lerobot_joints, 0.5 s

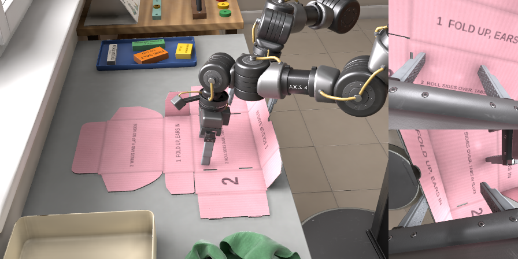R joints 2 1 -29 106 -44 -91 -14, 386 -45 75, 28 11 -95, 96 -6 27, 97. L joints 19 -7 -30 70 6 -82 21, 515 41 16, 16 -1 -99, -8 -100 0, 100. Torso joints 890. Base. Camera 632 1035 775, -8 -81 -58, -99 11 -3
{"right_j1.pos": 1.9, "right_j2.pos": 1.2, "right_j3.pos": -29.0, "right_j4.pos": 106.4, "right_j5.pos": -44.5, "right_j6.pos": -90.5, "right_j7.pos": -13.5, "right_grip.pos": 88, "left_j1.pos": 18.7, "left_j2.pos": -7.5, "left_j3.pos": -30.4, "left_j4.pos": 70.3, "left_j5.pos": 5.5, "left_j6.pos": -82.1, "left_j7.pos": 21.4, "left_grip.pos": 91, "t1.pos": 889.9, "forward.pos": 0.0, "left.pos": 0.0, "turn_left.pos": 0.0}

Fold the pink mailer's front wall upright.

{"right_j1.pos": 5.8, "right_j2.pos": -0.3, "right_j3.pos": -20.8, "right_j4.pos": 101.3, "right_j5.pos": -47.4, "right_j6.pos": -82.1, "right_j7.pos": -18.9, "right_grip.pos": 87, "left_j1.pos": 18.7, "left_j2.pos": -7.6, "left_j3.pos": -29.9, "left_j4.pos": 67.9, "left_j5.pos": 4.8, "left_j6.pos": -80.6, "left_j7.pos": 20.7, "left_grip.pos": 91, "t1.pos": 888.6, "forward.pos": -0.2, "left.pos": 0.0, "turn_left.pos": 0.0}
